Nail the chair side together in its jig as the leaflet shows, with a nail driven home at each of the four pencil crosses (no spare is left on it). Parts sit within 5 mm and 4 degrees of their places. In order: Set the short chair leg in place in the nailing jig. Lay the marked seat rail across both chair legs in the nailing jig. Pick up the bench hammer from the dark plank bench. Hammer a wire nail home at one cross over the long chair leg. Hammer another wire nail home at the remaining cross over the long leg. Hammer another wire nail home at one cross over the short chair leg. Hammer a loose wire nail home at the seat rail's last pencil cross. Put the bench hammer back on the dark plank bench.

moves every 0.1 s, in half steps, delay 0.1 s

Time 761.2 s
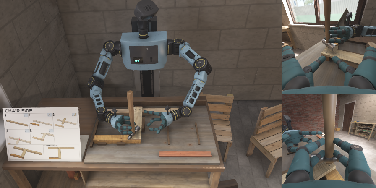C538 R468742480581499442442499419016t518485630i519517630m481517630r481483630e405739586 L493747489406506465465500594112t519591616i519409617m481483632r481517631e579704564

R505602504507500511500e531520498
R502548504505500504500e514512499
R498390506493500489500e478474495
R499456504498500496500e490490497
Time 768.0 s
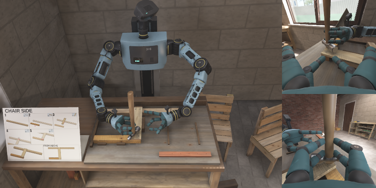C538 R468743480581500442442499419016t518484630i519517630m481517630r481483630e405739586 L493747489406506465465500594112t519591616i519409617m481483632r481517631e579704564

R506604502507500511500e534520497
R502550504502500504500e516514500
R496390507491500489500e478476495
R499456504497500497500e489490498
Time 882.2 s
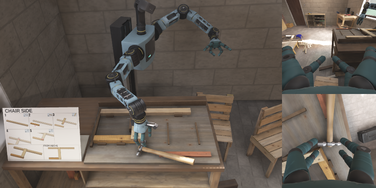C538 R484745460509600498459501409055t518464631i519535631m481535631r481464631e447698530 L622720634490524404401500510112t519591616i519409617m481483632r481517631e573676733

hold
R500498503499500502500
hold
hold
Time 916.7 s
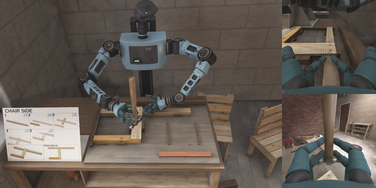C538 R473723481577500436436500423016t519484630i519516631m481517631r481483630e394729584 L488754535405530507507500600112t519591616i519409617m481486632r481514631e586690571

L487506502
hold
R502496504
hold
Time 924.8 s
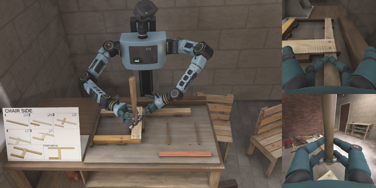C538 R473723481577500436436500423016t519484630i519516631m481517631r481483630e394729584 L487755535412547511512500599112t519591616i519409617m481493630r481507630e579680570

hold
L502502501
L500502503
hold
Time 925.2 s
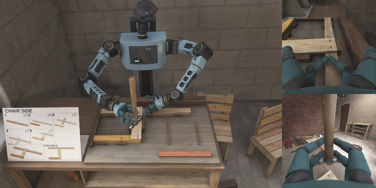C538 R473723481577500436436500423016t519484630i519516631m481517631r481483630e394729584 L488755534413547512513500599112t519591616i519409617m481493630r481507630e578680569

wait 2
L500500503
hold
L502500504500498500500
L502500507500494500500
L501500508500490500500m500503499
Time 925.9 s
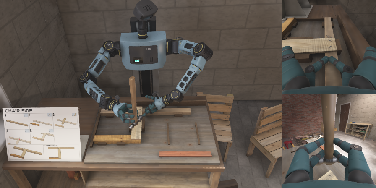C538 R473723481577500436436500423016t519484630i519516631m481517631r481483630e394729584 L488756534412547511512500599112t519591616i519409617m481493630r481507630e578681569

L501500511500488500500m500505499
L501500511500486500500m500508498
L500500513500486500500m500510497
L500500513500486500500m500511496
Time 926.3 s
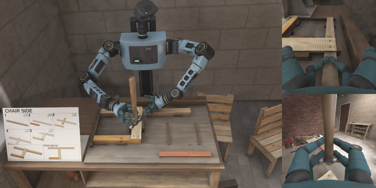C538 R473723481577500436436500423016t519484630i519516631m481517631r481483630e394729584 L488756535412547504505500600112t519591616i519409617m481494630r481507630e581681571

L498500511500484500500m500506497
L498500511500484500500m500502499
L498500511500482500500m500500499
L495500512500482500500m500500499
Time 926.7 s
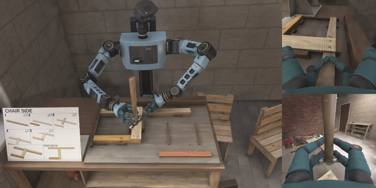C538 R473723481577500436436500423016t519484630i519516631m481517631r481483630e394729584 L488756537412547494494500600112t519591616i519409617m481495630r481508630e586682573

L495500512500482500500
L495500512500484500500
L495500512499484502500
L495500509499484502500m500503499
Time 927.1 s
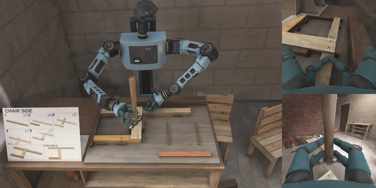C538 R473723481577500436436500423016t519484630i519516631m481517631r481483630e394729584 L487756538413547486484500599112t519591616i519409617m481493630r481507630e590685575

L495500509500482500500
L495500509500484500500m500505499
L496500507500488500500m500506498
L498500506500492500500m500508497
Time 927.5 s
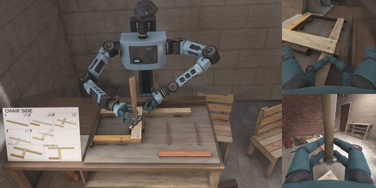C538 R473723481577500436436500423016t519484630i519516631m481517631r481483630e394729584 L486756539415547477474500596112t519591616i519409617m481494630r481507630e595692578

hold
Lm500503499
Lm500501499
hold
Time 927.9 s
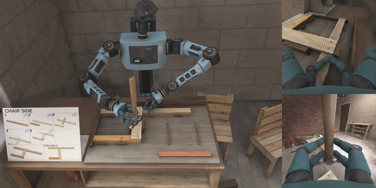C538 R473723481577500436436500423016t519484630i519516631m481517631r481483630e394729584 L486756539416547475472500596112t519591616i519409617m481495630r481508630e595694578

hold
Lm500503498
Lm500502499
hold
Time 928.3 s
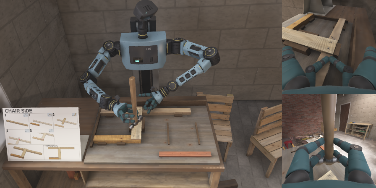C538 R473723481577500436436500423016t519484630i519516631m481517631r481483630e394729584 L486756539415547475472500596112t519591616i519409617m481494629r481507630e595694578

L500498503m500501500
hold
L502496501
L502494501500502500500
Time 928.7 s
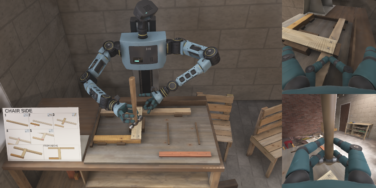C538 R473723481577500436436500423016t519484630i519516631m481517631r481483630e394729584 L486756539415547475472500596112t519591616i519409617m481494630r481507630e595694578

L503492503500506500500
L505490504499508502500
L507490504500512500500
L511492502500516500500e472444489
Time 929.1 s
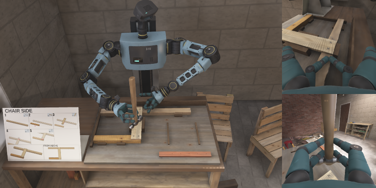C538 R473723481577500436436500423016t519484630i519516631m481517631r481483630e394729584 L487754539414547479476500597112t519591616i519409617m481493630r481507630e594689578

Ri501462475m501462475r501537476 L516492500500522500500e464436487
Ri501462475m501462475r501537476 L518494497500526500500
Ri501462475m501462475r501537476 L521496497500526500500
Ri501462475m501462475r501537476 L518496497500524500500e477478490
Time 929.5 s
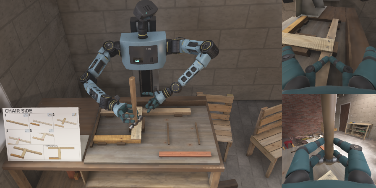C538 R473723481577500436436500423016t519484630i519516631m481517631r481483630e394729584 L489753539412547490489500599112t519591616i519409617m481493630r481507630e590681577

Ri501462475m501462475r501537476 L516498500500520500500e488494492
Ri501462475m501462475r501537476 Le494500495
Ri501462475m501462475r501537476
Ri501462475m501462475r501537476
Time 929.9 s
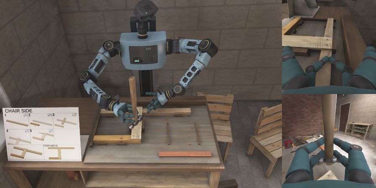C538 R473723481577500436436500423016t519484630i519516631m481517631r481483630e394729584 L492753539411547499499500600112t519591616i519409617m481493630r481507630e587678575

Ri501462475m501462475r501537476
Ri501462475m501462475r501537476
Ri501462475m501462475r501537476 L499498502
Ri501462475m501462475r501537476 L494498500500502500500
Ri501462475m501462475r501537476 L490500499500504500500
Ri501462475m501462475r501537476 L486500498500506500500
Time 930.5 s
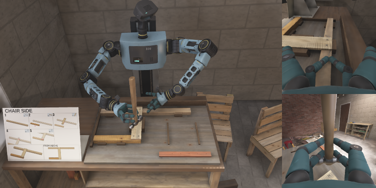C538 R473723481577500436436500423016t519484630i519516631m481517631r481483630e394729584 L491753539412547501501500600112t519591616i519409617m481493630r481507630e586678575

Ri501462475m501462475r501537476 L483500496498506499500
Ri501462475m501462475r501537476 L483500496498506499500
Ri501462475m501462475r501537476 L483500496500506500500
Ri501462475m501462475r501537476 L481500497500506500500
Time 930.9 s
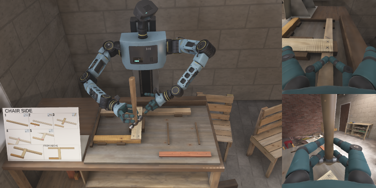C538 R473723481577500436436500423016t519484630i519516631m481517631r481483630e394729584 L488753538412547504504500600112t519591616i519409617m481493630r481507630e583678573

Ri501462475m501462475r501537476 L484500497
Ri501462475m501462475r501537476 L490502499
Ri501462475m501462475r501537476 L494504500
Ri501462475m501462475r501537476 L496504502
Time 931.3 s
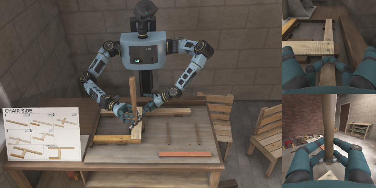C538 R473723481577500436436500423016t519484630i519516631m481517631r481483630e394729584 L486754537412547506506500600112t519591616i519409617m481493630r481507630e580678571

Ri501462475m501462475r501537476 L497504503
Ri501462475m501462475r501537476
Ri501462475m501462475r501537476 L499502504
Ri501462475m501462475r501537476
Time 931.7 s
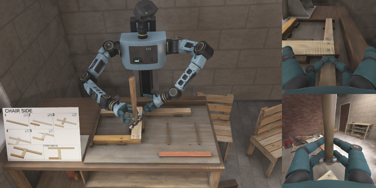C538 R473723481577500436436500423016t519484630i519516631m481517631r481483630e394729584 L485755537412547505506500600112t519591616i519409617m481493630r481507630e580679570

Ri501462475m501462475r501537476
Ri501462475m501462475r501537476
Ri501462475m501462475r501537476
Ri501462475m501462475r501537476
Ri501462475m501462475r501537476
Ri501462475m501462475r501537476
Ri501462475m501462475r501537476 L500500500
Ri501462475m501462475r501537476
Ri501462475m501462475r501537476 L500500503
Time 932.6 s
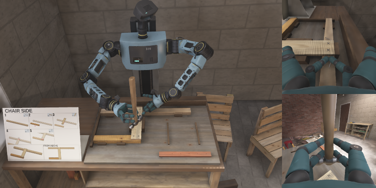C538 R473723481577500436436500423016t519484630i519516631m481517631r481483630e394729584 L485755537412547505506500600112t519591616i519409617m481493630r481507630e580679570

Ri501462475m501462475r501537476 L502500504
Ri501462475m501462475r501537476 L503500503
Ri501462475m501462475r501537476 L504500501
Ri501462475m501462475r501537476 L504500501
